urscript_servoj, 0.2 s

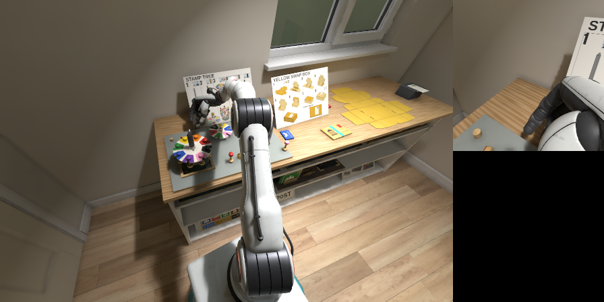R joints 22 47 64 34 72 -65, 797 -66 106, -11 56 -82, 98 19 0, 21, tips 21 36 177, 22 96 178, 9 62 105, -14 57 94, -30 56 85. Torso joints 400. Camera 15 120 688, 62 -31 -72, -44 -90 0
servoj([0.3785, 0.8284, 1.1117, 0.5953, 1.2588, -1.1376])
rq_move(215)
set_thumb([0.021, 0.036, 0.177])
set_index([0.022, 0.096, 0.178])
set_middle([0.009, 0.062, 0.105])
set_ring([-0.014, 0.057, 0.094])
set_little([-0.030, 0.056, 0.085])
set_torso([0.400])

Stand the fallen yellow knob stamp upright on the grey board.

servoj([0.3544, 0.8062, 1.1905, 0.6446, 1.1962, -1.1551])
set_thumb([0.022, 0.036, 0.176])
set_little([-0.029, 0.056, 0.085])
